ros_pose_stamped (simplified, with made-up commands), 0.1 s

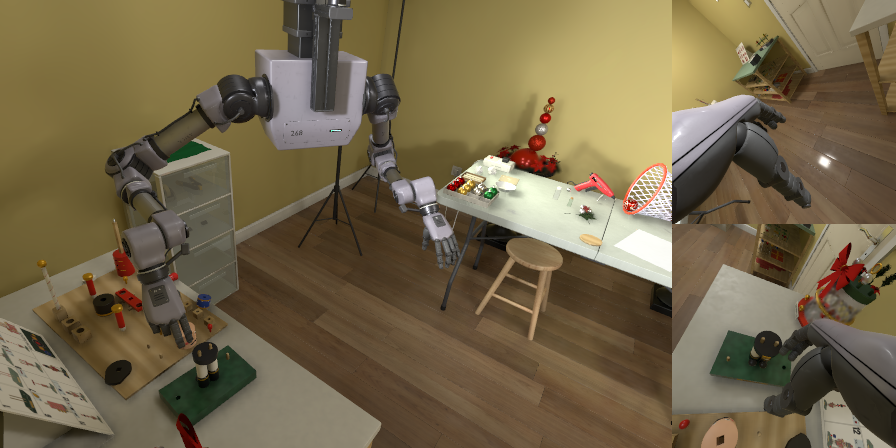R 395 -449 178, -20 9 -98, 97 14 -18, 65, tips 15 7 124, 24 87 125, 5 87 125, -11 40 67, -27 38 60. L 306 344 152, 10 11 -99, -99 6 -9, 96, tips 15 12 123, 26 -105 124, 5 -106 125, -16 -106 122, -40 -102 103. Base. Camera 1152 -432 898, -77 37 -51, 39 92 7
right_pose: {position: {x: 0.3953, y: -0.4485, z: 0.1779}, orientation: {x: -0.655, y: -0.748, z: 0.031, w: 0.106}}
right_gripper: {position: 0.0654}
right_thumb: {thumb_x: 0.0149, thumb_y: 0.0067, thumb_z: 0.1243}
right_index: {index_x: 0.0241, index_y: 0.0868, index_z: 0.1253}
right_middle: {middle_x: 0.0050, middle_y: 0.0875, middle_z: 0.1254}
right_ring: {ring_x: -0.0113, ring_y: 0.0399, ring_z: 0.0666}
right_little: {little_x: -0.0270, little_y: 0.0375, little_z: 0.0598}
left_pose: {position: {x: 0.3062, y: 0.3440, z: 0.1522}, orientation: {x: -0.687, y: 0.723, z: 0.008, w: 0.075}}
left_gripper: {position: 0.0960}
left_thumb: {thumb_x: 0.0150, thumb_y: 0.0120, thumb_z: 0.1231}
left_index: {index_x: 0.0259, index_y: -0.1054, index_z: 0.1244}
left_middle: {middle_x: 0.0050, middle_y: -0.1062, middle_z: 0.1253}
left_ring: {ring_x: -0.0161, ring_y: -0.1063, ring_z: 0.1217}
left_little: {little_x: -0.0397, little_y: -0.1020, little_z: 0.1032}
base: {forward: 0.0000, left: 0.0000, turn_left: 0.000}

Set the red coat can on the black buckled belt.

right_pose: {position: {x: 0.3572, y: -0.4642, z: 0.1737}, orientation: {x: -0.561, y: -0.811, z: 0.043, w: 0.162}}
right_gripper: {position: 0.0653}
right_thumb: {thumb_x: 0.0150, thumb_y: 0.0064, thumb_z: 0.1243}
right_index: {index_x: 0.0243, index_y: 0.0870, index_z: 0.1253}
right_middle: {middle_x: 0.0050, middle_y: 0.0865, middle_z: 0.1249}
right_ring: {ring_x: -0.0113, ring_y: 0.0400, ring_z: 0.0668}
right_little: {little_x: -0.0271, little_y: 0.0375, little_z: 0.0592}
left_pose: {position: {x: 0.3063, y: 0.3443, z: 0.1523}, orientation: {x: -0.687, y: 0.722, z: 0.009, w: 0.076}}
